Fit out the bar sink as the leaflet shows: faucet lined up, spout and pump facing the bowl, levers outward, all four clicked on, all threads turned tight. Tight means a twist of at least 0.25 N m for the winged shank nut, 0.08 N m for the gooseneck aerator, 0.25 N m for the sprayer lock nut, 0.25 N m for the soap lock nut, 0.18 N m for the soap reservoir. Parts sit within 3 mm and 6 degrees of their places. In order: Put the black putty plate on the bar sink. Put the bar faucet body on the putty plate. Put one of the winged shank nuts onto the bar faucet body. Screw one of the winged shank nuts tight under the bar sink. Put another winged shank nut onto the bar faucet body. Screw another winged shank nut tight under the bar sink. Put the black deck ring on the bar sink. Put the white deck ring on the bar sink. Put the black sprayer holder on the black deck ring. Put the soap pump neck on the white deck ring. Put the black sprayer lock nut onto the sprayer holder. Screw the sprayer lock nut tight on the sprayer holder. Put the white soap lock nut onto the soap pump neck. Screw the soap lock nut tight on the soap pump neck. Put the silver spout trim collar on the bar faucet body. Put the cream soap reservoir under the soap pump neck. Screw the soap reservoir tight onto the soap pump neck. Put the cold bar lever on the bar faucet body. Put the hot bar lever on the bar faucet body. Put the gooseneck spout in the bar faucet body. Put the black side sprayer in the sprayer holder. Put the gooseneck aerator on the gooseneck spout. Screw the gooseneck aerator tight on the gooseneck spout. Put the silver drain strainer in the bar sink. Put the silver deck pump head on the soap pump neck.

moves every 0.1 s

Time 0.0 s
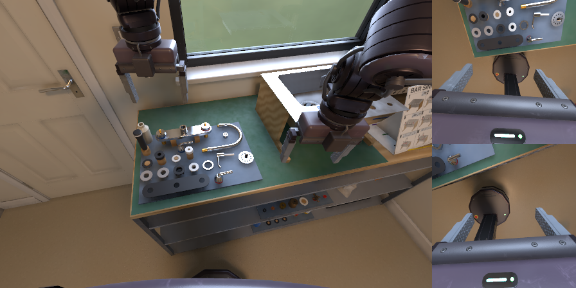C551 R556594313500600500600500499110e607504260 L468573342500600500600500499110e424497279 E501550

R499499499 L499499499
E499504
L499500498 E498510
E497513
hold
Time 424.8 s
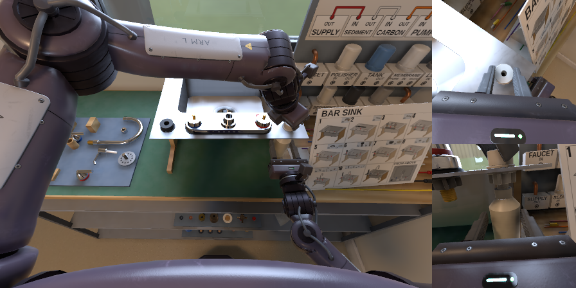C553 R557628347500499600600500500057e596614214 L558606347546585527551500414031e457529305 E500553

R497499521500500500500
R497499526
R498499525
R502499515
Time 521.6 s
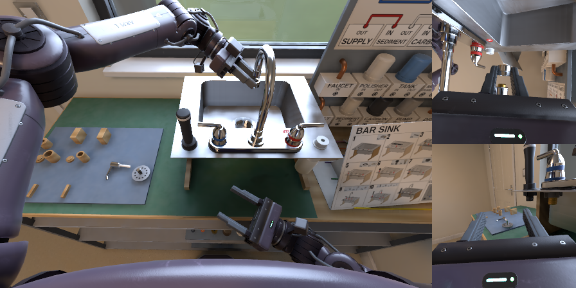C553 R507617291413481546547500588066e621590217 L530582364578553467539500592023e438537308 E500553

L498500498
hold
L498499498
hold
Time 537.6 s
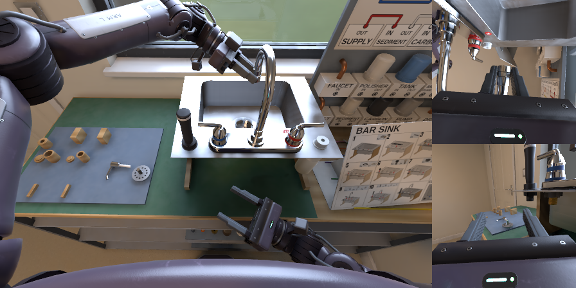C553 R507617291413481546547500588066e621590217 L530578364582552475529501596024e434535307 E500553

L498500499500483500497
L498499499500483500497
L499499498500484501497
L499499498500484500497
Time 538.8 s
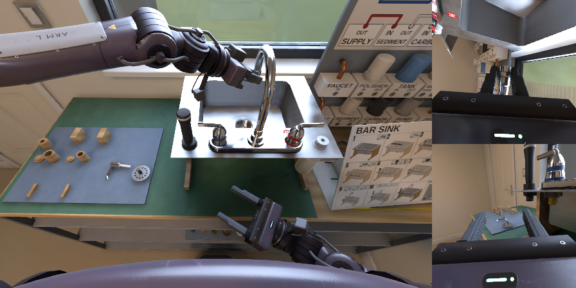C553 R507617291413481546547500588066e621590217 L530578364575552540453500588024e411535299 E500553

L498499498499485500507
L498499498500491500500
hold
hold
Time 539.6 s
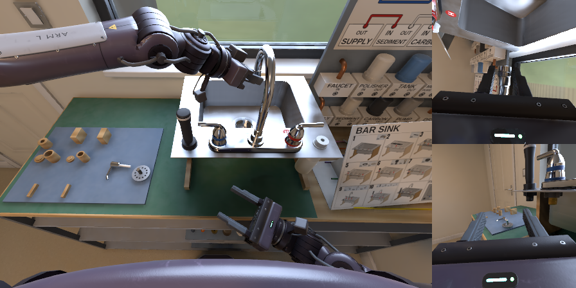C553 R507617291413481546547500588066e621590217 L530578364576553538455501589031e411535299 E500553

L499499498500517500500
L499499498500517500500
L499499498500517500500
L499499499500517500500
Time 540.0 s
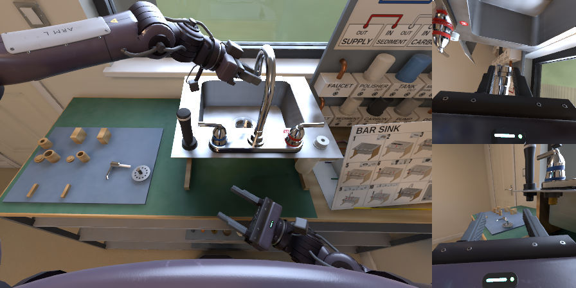C553 R507617291413481546547500588066e621590217 L530578364583553517480501598031e413536300 E500553

L500499499500517499500
L500500498500517499500
L499500498500517500500
L499499499500517500500
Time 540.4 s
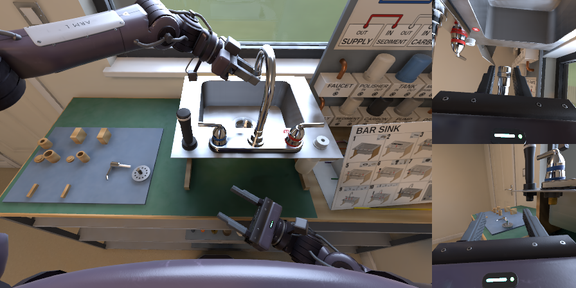C553 R507617291413481546547500588066e621590217 L530578364585552494507501600031e420536303 E500553

L499499498500516500500
L499499498500516500500
L499499498500517500500
L500499498500517500500
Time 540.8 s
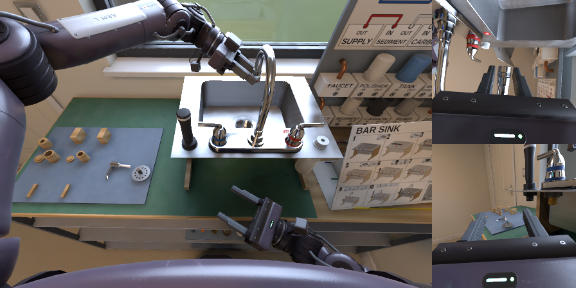C553 R507617291413481546547500588066e621590217 L530578364581552472532501595031e431535306 E500553

L500499498500516500500
L499499498500510500500
hold
hold
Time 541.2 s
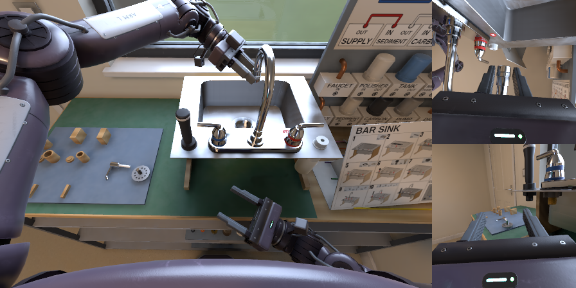C553 R507617291413480546547500588066e621590217 L530578363577552463543501590031e440535307 E500553

L498499498500499500497
hold
hold
hold
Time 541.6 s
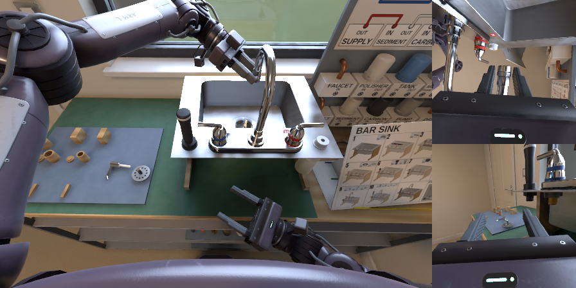C553 R507617291413481546547500588066e621590217 L530578363577552463543501590028e441535308 E500553

L499499499501500500497
L498499499501500500497
L498499498
L498499498500500499497
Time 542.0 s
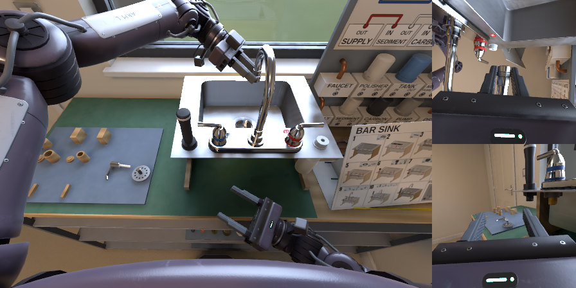C553 R507617291413481546547500588066e621590217 L530578364577553464542501591024e440535308 E500553

hold
L499499498500500500497
hold
L499499498500500500497
L499499498500499500497
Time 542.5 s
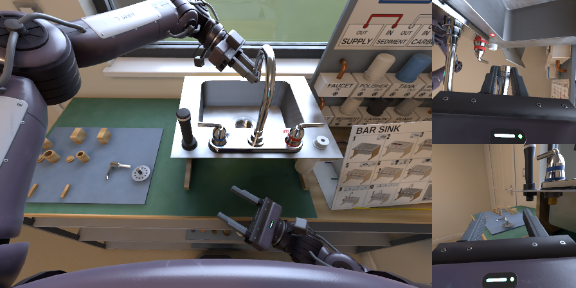C553 R507617291413481546547500588066e621590217 L530578363577552464542500591024e440535308 E500553

L499499498500493500497
L499499498500488500497
L498499498500491500500
L498499498500497500497
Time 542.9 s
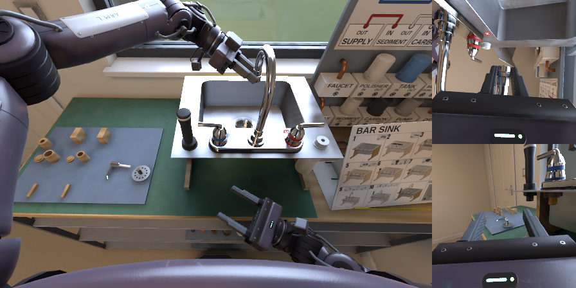C553 R507617291413481546547500588066e621590217 L530578363581552474530500595024e433535306 E500553

L499499498499500500497
L499499498499500500497
L499499498500500500500
hold
L499499498500499500500
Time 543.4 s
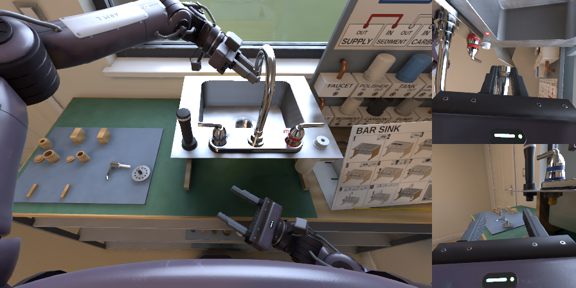C553 R507617291413481546547500588066e621590217 L530578363581552474530501595024e432535306 E500553

L499499498500493500500
L499500498500487500500
L499500499500484500500
L499499498500483500500
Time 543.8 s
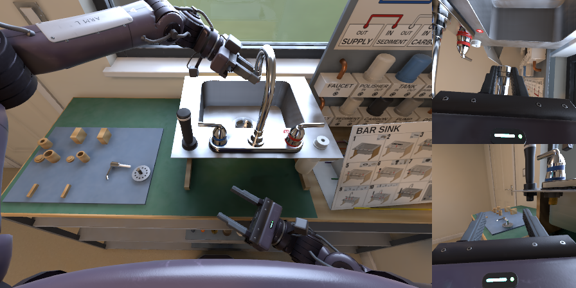C553 R507617291413481546547500588066e621590217 L530578364585552491510500599024e424535305 E500553

L499499498500483500500
L499499498499484500500
L499499498499484500497
L498499498500483500500
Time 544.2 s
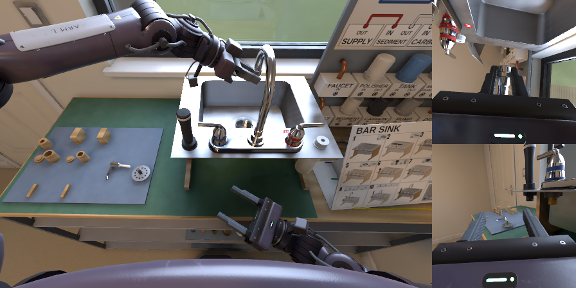C553 R507617291413481546547500588066e621590217 L530578364584553514484500599024e415536301 E500553

L499500498500483500500
L499500498499484500500
L499500498499484500500
L499500498500483500500
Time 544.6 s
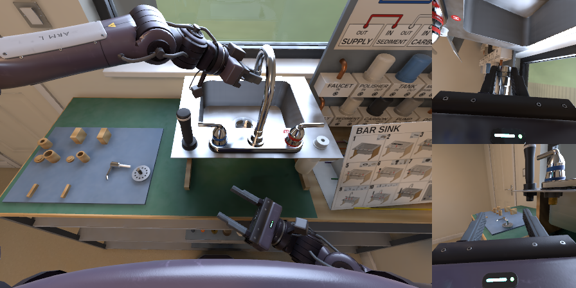C553 R507617291413481546547500588066e621590217 L530578364578552535459500591024e411537300 E500553

L499500498500483500500
L499499498499485500510
L499499498499491500507
L500499498500497500500
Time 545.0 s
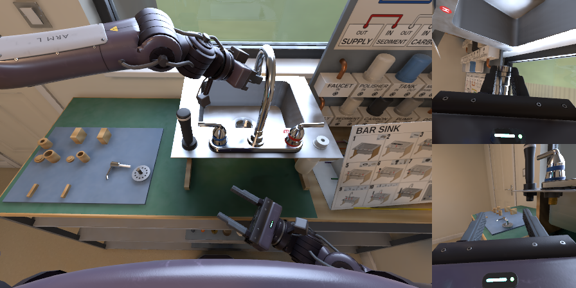C553 R507617291413481546547500588066e621590217 L529578364570553548443501582024e412536300 E500553

hold
hold
hold
L499500500500501500500
L499500499500507500500
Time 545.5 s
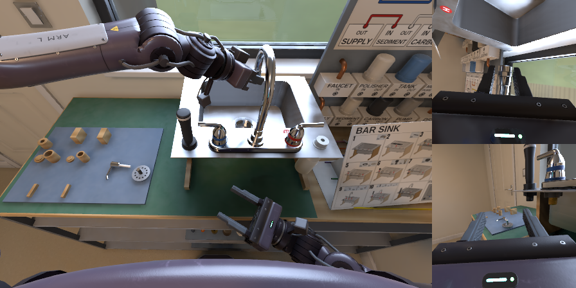C553 R507617291413481546547500588066e621590217 L530578364571553548444500583032e412536300 E500553

L499500499500514500500
L498499500500516499500e499502500
L499499499500517499500
L499499498500517500500
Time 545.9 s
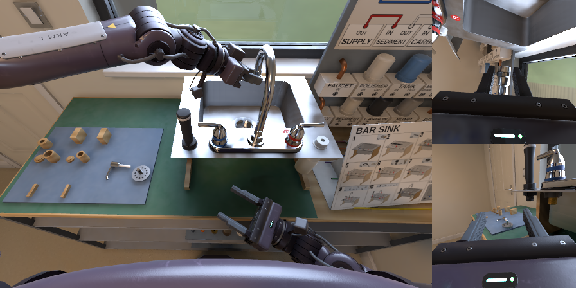C553 R507617291413481546547500588066e621590217 L530578364580552530464501593032e411537300 E500553

L500500498500517500500
L500499498500517500500
L499499498500517500500
L499499499500517500500
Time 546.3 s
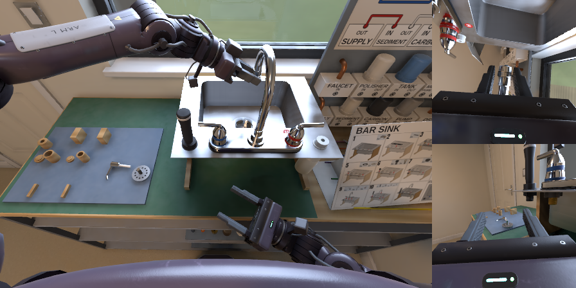C553 R507617291413481546547500588066e621590217 L530578364585552508490501600032e416537302 E500553

L499499499500517500500
L499499498500516500500
L499499498500516500500
L499499498500517500500
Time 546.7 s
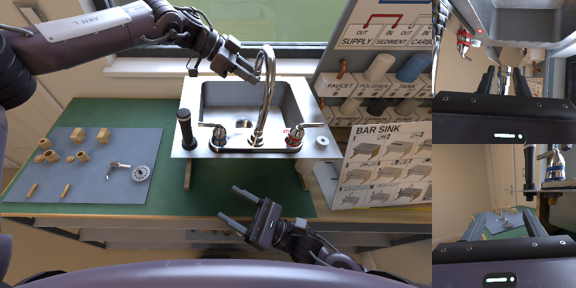C553 R507617291413481546547500588066e621590217 L530578364584552486516501599032e425535305 E500553

L500499498500517500500
L500500499500517500500
L499499498500515500500
L499499498500509499500
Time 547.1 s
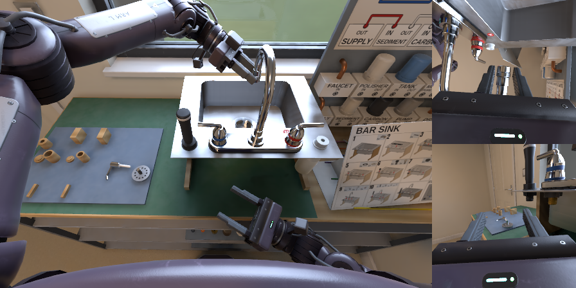C553 R507617291413481546547500588066e621590217 L530578364578553465540501592032e439535307 E500553

hold
L498499497500501500500
L498499498500500500497
hold
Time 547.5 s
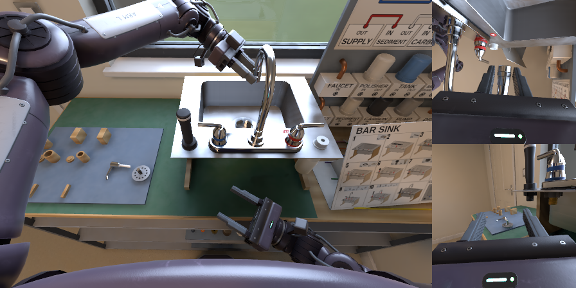C553 R507617291413481546547500588066e621590217 L530578363577552463543501590032e441536308 E500553

hold
L499499499501500500497
L498499498501500500497
L498499498500500500497
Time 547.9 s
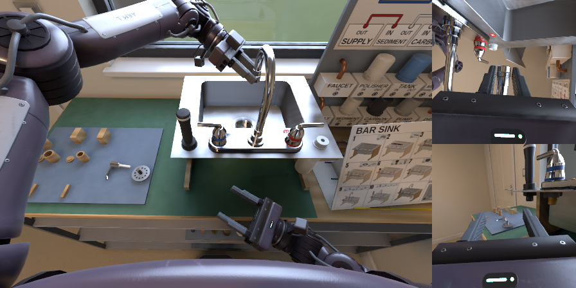C553 R507617291413481546547500588066e621590217 L530578363577552463543500590029e440535308 E500553

hold
L499499498500500500497
hold
L499499498500500500497
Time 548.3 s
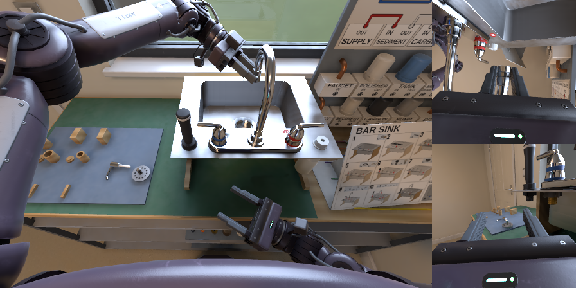C553 R507617291413481546547500588066e621590217 L530578363577552463543501590024e441535308 E500553

hold
L499499498500500500497
L499499498500499500497
L499499498500493500497
L499500499500486500500
L499500499500483500500
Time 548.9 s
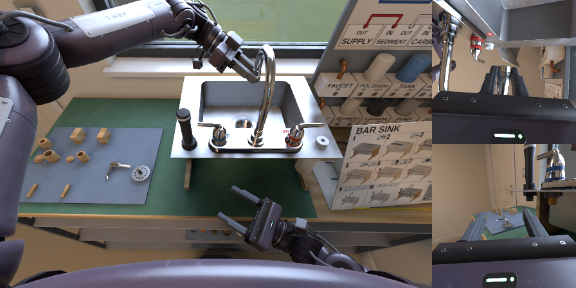C553 R507617291413481546547500588066e621590217 L530578363580552472533500594024e434535307 E500553

L498500499500483500500
L497500499499483500500
L497499499499483500500
L496499499499483500500
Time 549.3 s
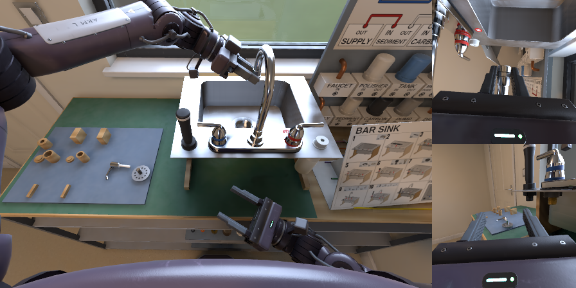C553 R507617291413481546547500588066e621590217 L530578364585552494507500600025e421536304 E500553

L497499498500483500500
L498499498500483500500
L498499498500484500500
L499499498499484500500
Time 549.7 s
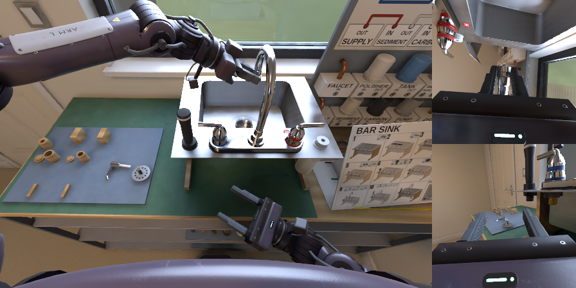C553 R507617291413481546547500588066e621590217 L530578364584552516481500598024e413538301 E500553

L499499498499483500500
L499500498500483500500
L499500499500484500500
L499500499499483500500
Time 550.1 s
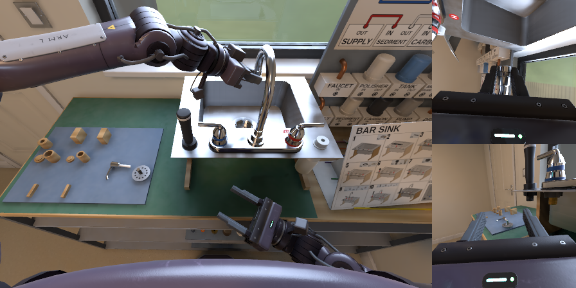C553 R507617291413481546547500588066e621590217 L530578364577552537456500590024e411538300 E500553

L499499498499484500510
L499499498500491500507
hold
hold
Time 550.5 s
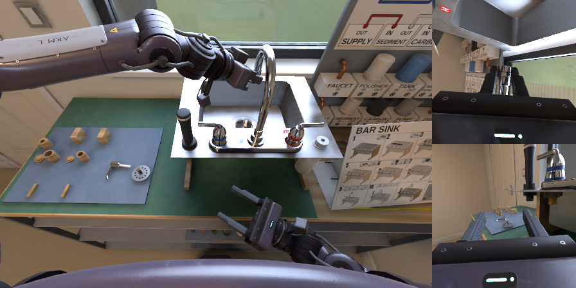C553 R507617291413481546547500588066e621590217 L529578364570552548443500582024e411537300 E500553

hold
hold
hold
hold
L495501496500500500505
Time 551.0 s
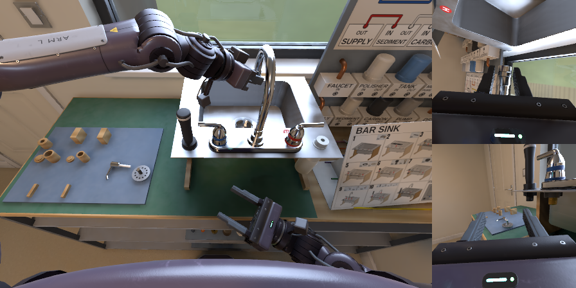C553 R507617291413481546547500588066e621590217 L530578364571552548443501582032e411537300 E500553

L489501492
L483502488
L479502485
L477503484
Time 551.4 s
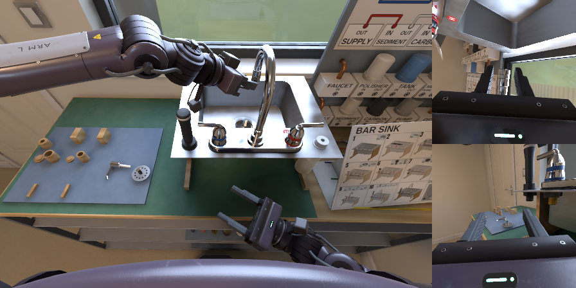C553 R507617291413481546547500588066e621590217 L524579360570552548443500582037e405538296 E500553

L478503485
L483503487
L488502491
L494500495
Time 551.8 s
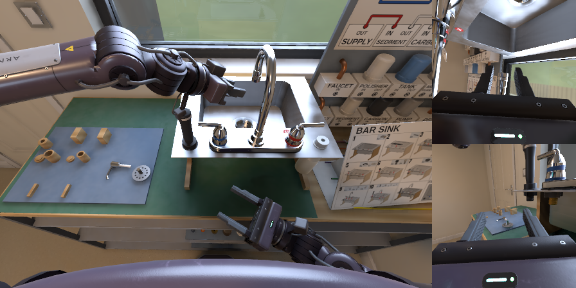C553 R507617291413481546547500588066e621590218 L516580354570552548443500582037e398540291 E500553

hold
L500499499
hold
hold
hold
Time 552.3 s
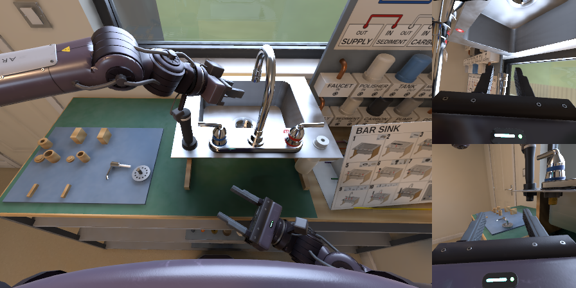C553 R507617291413481546547500588066e621590217 L515580354570552548443501582037e397540291 E500553

L493494497499500501497e497493496
L485489495499500502500
L475486493498500503500
L466486490497501504500
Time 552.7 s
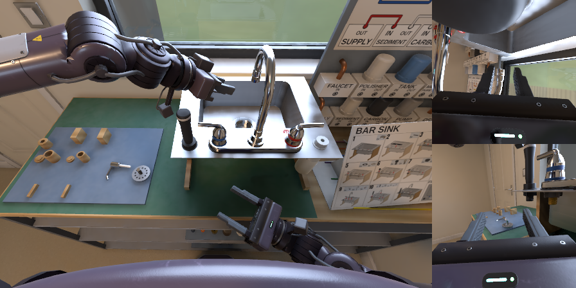C553 R507617291413481546547500588066e621590217 L507576352569556546444501583034e393537287 E500553

L458489489496501505500
L454494488496501506500
L452498487496501506500
L452503487496501507500
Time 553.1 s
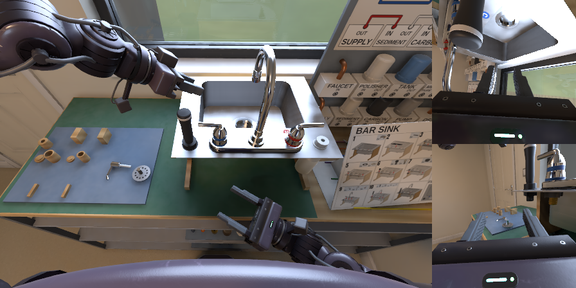C553 R507617291413481546547500588066e621590218 L487574347564564542445501583034e384537274 E500553

L454509488496501507500e483504473
L458516488496501506500e487505476
L463526489496501506500
L468534491496501506500
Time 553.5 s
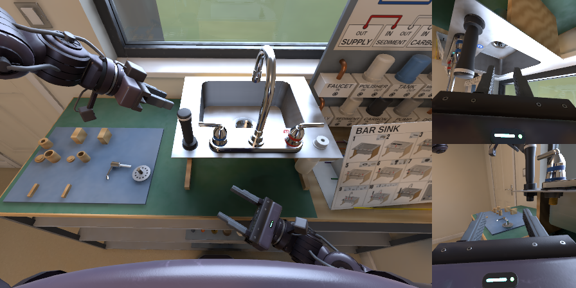C553 R507617292413481546547500588066e621590218 L469583342558572537446500584034e377540263 E500553

L471540492496501507500
L472541492496501507500
L472543492496501506500
L473542492497501506500
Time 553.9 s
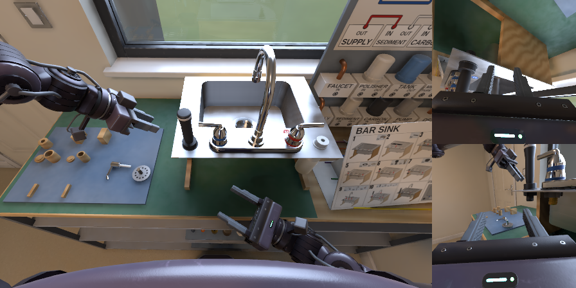C553 R507617292413481546547500588066e621590218 L456602339552579532447501585034e375545258 E500553

L473542491497501506500
L472542492497501506500
L472542492496501506500
L473542492496501507500
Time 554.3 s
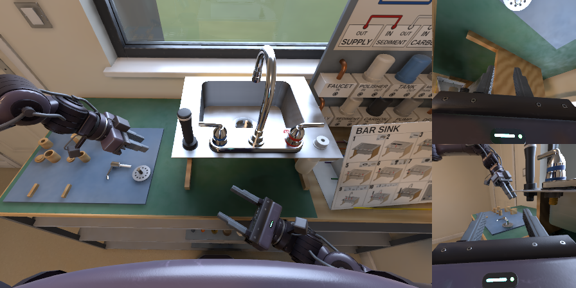C553 R507617292413481546547500588066e621590218 L444621336545585526449500586034e373550255 E500553

L474541492497501507500
L475541492497501506500e500502501
L479536493498500504500
L484529495498500504500
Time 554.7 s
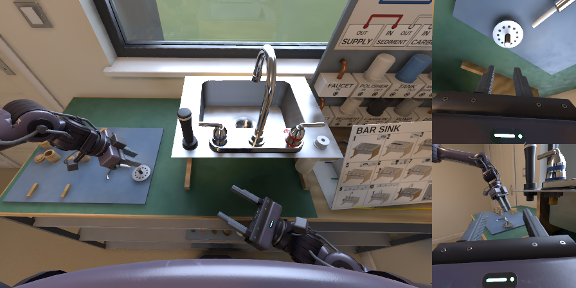C553 R508617292413481546547500588066e621590218 L434638333538590522450500586034e373551255 E500553

L491521496
L497513498
L499506498
hold
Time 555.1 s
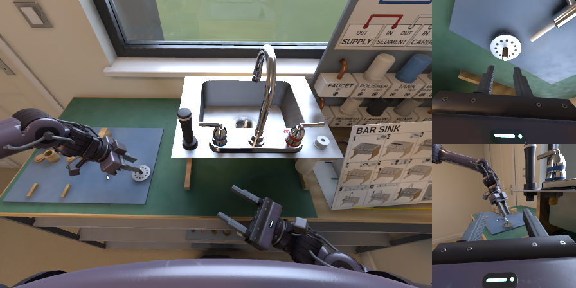C553 R507617292413481546547500588066e621590218 L432644332537591521450500586034e374552256 E500553

hold
hold
L501499500
L502499501
L502499500
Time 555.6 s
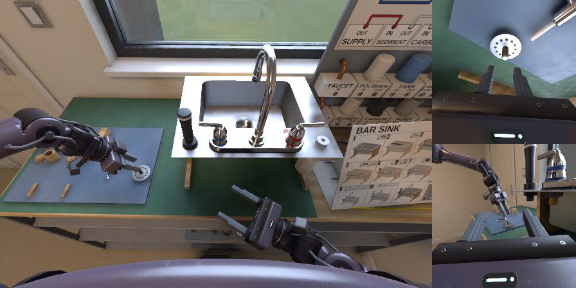C553 R507617292413481546547500588066e621590218 L432644333537590521450500586034e374552257 E500553

hold
L501499499
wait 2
L501502499
L501505499
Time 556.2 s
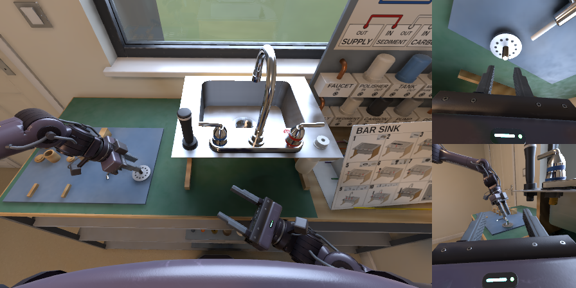C553 R507617292413481546547500588066e621590218 L433644333537590521450500586034e374552257 E500553

L500509500500500501500
L500513500
L501516500
L501517499500501500500
